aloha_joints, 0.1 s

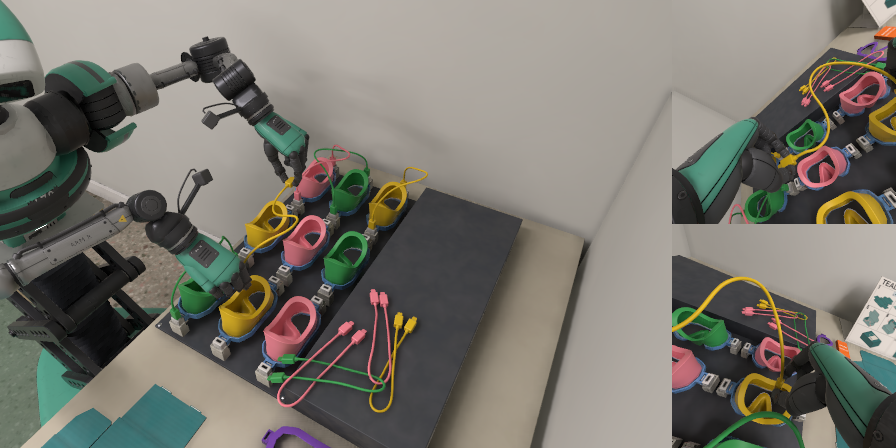R joints 105 21 -90 98 58 -72 94, 565 74 79, 1 30 -96, 100 -9 -2, 4, tips 17 33 124, 16 59 126, 6 45 63, -10 43 56, -22 42 51. L joints 112 76 -82 118 71 -76 42, 534 297 164, 6 6 -100, -100 0 -6, 4, tips 15 -34 124, 16 -59 125, 7 -45 62, -10 -43 56, -22 -42 51. Torso joints 177. Base. Camera 1006 -315 740, -38 64 -67, 86 51 0
[1.959, 1.323, -1.436, 2.058, 1.235, -1.333, 0.739, 0.04, 0.015, -0.034, 0.124, 0.016, -0.059, 0.125, 0.007, -0.045, 0.062, -0.010, -0.043, 0.056, -0.022, -0.042, 0.051, 1.836, 0.373, -1.577, 1.707, 1.010, -1.255, 1.632, 0.04, 0.017, 0.033, 0.124, 0.016, 0.059, 0.126, 0.006, 0.045, 0.063, -0.010, 0.043, 0.056, -0.022, 0.042, 0.051, 0.177, 0.000, 0.000, 0.000]

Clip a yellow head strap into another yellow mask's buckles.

[1.887, 1.504, -1.480, 2.182, 1.212, -1.242, 0.710, 0.00, 0.016, -0.045, 0.120, 0.017, -0.047, 0.121, 0.007, -0.045, 0.062, -0.010, -0.043, 0.056, -0.022, -0.041, 0.051, 1.843, 0.241, -1.601, 1.667, 0.997, -1.265, 1.684, 0.00, 0.017, 0.045, 0.120, 0.018, 0.047, 0.121, 0.006, 0.045, 0.063, -0.010, 0.044, 0.055, -0.022, 0.042, 0.051, 0.178, 0.000, 0.000, 0.000]
